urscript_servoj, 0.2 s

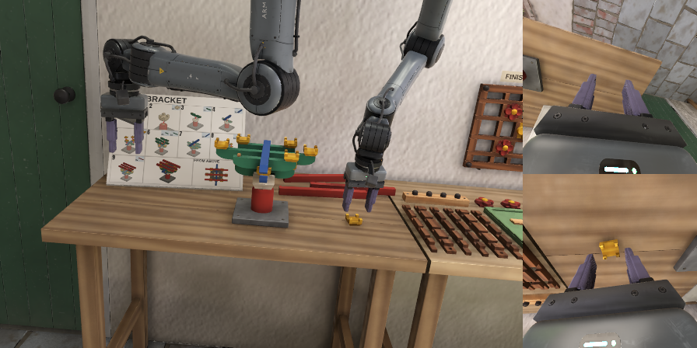R joints 33 31 -122 101 -17 -68 158, 122 -147 58, 19 -9 -98, 44 90 0, 53. L joints -6 -5 30 107 -8 -98 -52, 348 406 212, 0 0 -100, 50 87 0, 49. Torso joints 774. Base. Camera -670 707 508, 79 -53 -32, -54 -84 7
servoj([0.5829, 0.5387, -2.1329, 1.7677, -0.2919, -1.1825, 2.7622]) # right
rq_move(112) # right
servoj([-0.1101, -0.0856, 0.5216, 1.8588, -0.1370, -1.7175, -0.9107]) # left
rq_move(123) # left
set_torso([0.774])
set_base([0.000, 0.000, 0.0000])

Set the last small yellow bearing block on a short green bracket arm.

servoj([0.5754, 0.5395, -2.1282, 1.7587, -0.2761, -1.1776, 2.7431]) # right
servoj([-0.1101, -0.0857, 0.5219, 1.8596, -0.1371, -1.7185, -0.9109]) # left
